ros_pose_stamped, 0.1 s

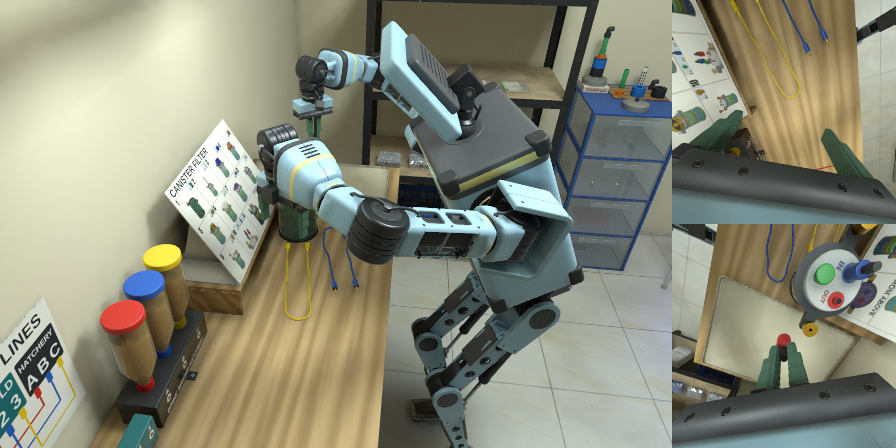R 445 -354 282, 0 0 -100, 91 41 0, 11. L 541 105 282, 0 0 -100, -72 69 0, 110. Base. Camera 510 1105 977, -7 -82 -57, -100 9 0
right_pose: {position: {x: 0.4449, y: -0.3539, z: 0.2825}, orientation: {x: -0.543, y: -0.839, z: 0.001, w: 0.002}}
right_gripper: {position: 0.0112}
left_pose: {position: {x: 0.5415, y: 0.1047, z: 0.2820}, orientation: {x: 0.394, y: -0.919, z: 0.001, w: 0.001}}
left_gripper: {position: 0.1098}
base: {forward: 0.0000, left: 0.0000, turn_left: 0.000}

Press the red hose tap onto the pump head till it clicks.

right_pose: {position: {x: 0.4792, y: -0.3175, z: 0.2875}, orientation: {x: -0.648, y: -0.761, z: -0.003, w: 0.000}}
right_gripper: {position: 0.0000}
left_pose: {position: {x: 0.5416, y: 0.1049, z: 0.2822}, orientation: {x: 0.395, y: -0.919, z: 0.001, w: 0.001}}
base: {forward: 0.0000, left: -0.0001, turn_left: 0.000}
